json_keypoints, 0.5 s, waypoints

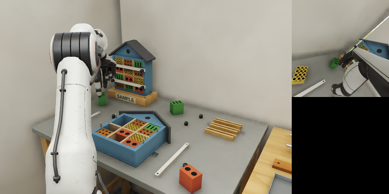R 543 623 950, 3 2 -100, 68 73 4, 80, tips 21 15 177, 33 117 178, 9 117 178, -14 57 94, -30 56 84. Base. Camera -73 -354 1384, 63 67 -39, 73 -69 -2
{"arm": {"points": [538.8, 620.5, 1069.9, 508.6, 586.6, 948.0, 576.6, 660.4, 952.0], "thumb": [20.8, 15.3, 176.7], "index": [33.3, 116.9, 177.9], "middle": [8.7, 117.0, 177.6], "ring": [-13.9, 57.4, 93.8], "little": [-30.1, 55.9, 84.4]}, "base": [0.0, 0.0, 0.000]}

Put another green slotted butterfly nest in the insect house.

{"arm": {"points": [588.5, 692.3, 1045.7, 568.2, 662.4, 920.7, 622.1, 746.1, 932.2], "thumb": [21.3, 15.3, 176.3], "index": [33.3, 117.3, 177.9], "middle": [8.7, 117.1, 177.6], "ring": [-14.0, 57.4, 93.0], "little": [-29.8, 55.9, 84.5]}, "base": [-0.2, -0.1, 0.000]}
